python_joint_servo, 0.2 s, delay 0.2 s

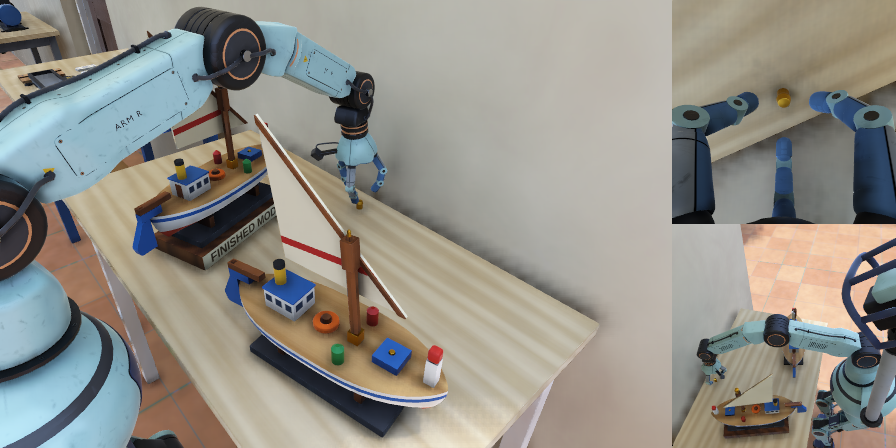R joints -10 61 52 -3 53 -18, 672 120 54, 12 0 -99, 86 49 10, 56, tips 0 -36 146, 31 18 147, -31 18 147. Torso joints 278. Base. Camera 6 -574 614, 53 63 -57, 76 -65 -1
arm.servo_j([-0.179, 1.060, 0.909, -0.058, 0.926, -0.307])
arm.gripper.move(0.056)
arm.move_thumb(0.000, -0.036, 0.146)
arm.move_index(0.031, 0.018, 0.147)
arm.move_middle(-0.031, 0.018, 0.147)
torso.move(0.278)
base.move(0.000, 0.000, 0.000)

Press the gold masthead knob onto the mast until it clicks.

arm.servo_j([-0.179, 1.122, 0.874, -0.059, 0.899, -0.304])
arm.gripper.move(0.025)
arm.move_thumb(0.000, -0.019, 0.147)
arm.move_index(0.016, 0.009, 0.146)
arm.move_middle(-0.016, 0.010, 0.147)
